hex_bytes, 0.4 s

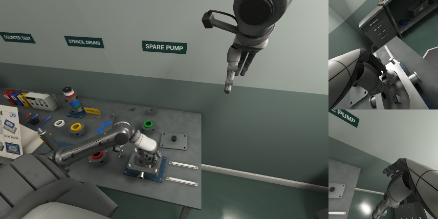R 202 212 382, 0 100 0, 52 0 85, 104, tips 9 -10 133, 25 112 135, 7 113 135, -11 113 131. L -72 639 354, 1 100 0, -98 1 19, 22, tips 15 -31 134, 25 -69 136, 6 -69 135, -12 -46 60. Base. Head 31 41. Camera 720, 0 66 75, 100 0 0

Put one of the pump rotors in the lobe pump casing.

800800800800800800000800800800800800800800800800800800800808802872800800800EEF800800800800800800800800800800800800800800800800800
